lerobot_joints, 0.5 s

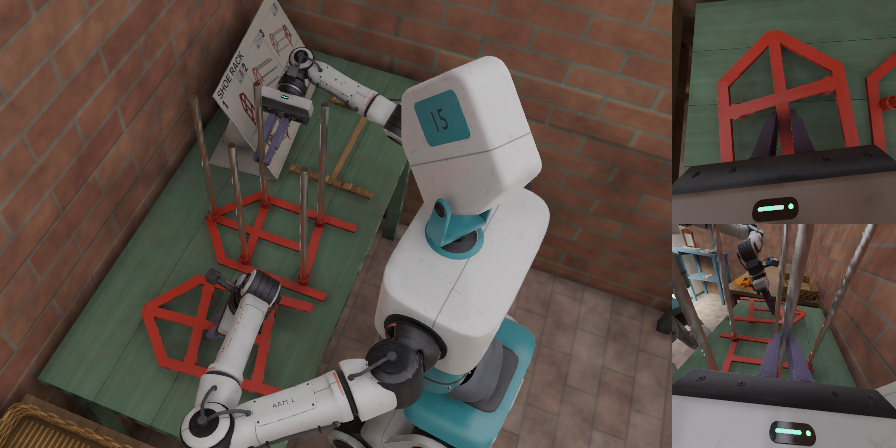R joints 64 24 -28 38 -74 104 -88, 576 -148 189, -15 93 -35, 99 16 0, 15. L joints 77 50 -94 124 -131 84 93, 465 217 49, 43 12 -90, 27 -96 0, 21. Torso joints 307. Base. Camera -41 686 1424, 25 -51 -82, -86 -50 5
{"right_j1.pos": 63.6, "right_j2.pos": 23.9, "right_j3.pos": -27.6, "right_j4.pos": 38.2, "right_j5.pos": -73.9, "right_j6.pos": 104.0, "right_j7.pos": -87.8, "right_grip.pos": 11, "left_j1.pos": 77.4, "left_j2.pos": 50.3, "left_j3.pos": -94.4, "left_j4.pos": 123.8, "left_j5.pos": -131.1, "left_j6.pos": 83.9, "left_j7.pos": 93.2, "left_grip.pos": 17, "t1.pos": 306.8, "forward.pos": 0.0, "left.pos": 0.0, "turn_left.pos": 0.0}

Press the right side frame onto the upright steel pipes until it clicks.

{"right_j1.pos": 63.6, "right_j2.pos": 23.9, "right_j3.pos": -27.6, "right_j4.pos": 38.3, "right_j5.pos": -73.9, "right_j6.pos": 103.9, "right_j7.pos": -87.8, "right_grip.pos": 0, "left_j1.pos": 93.4, "left_j2.pos": 50.7, "left_j3.pos": -84.1, "left_j4.pos": 125.9, "left_j5.pos": -109.7, "left_j6.pos": 95.8, "left_j7.pos": 88.4, "left_grip.pos": 0, "t1.pos": 306.8, "forward.pos": 0.0, "left.pos": 0.0, "turn_left.pos": 0.0}
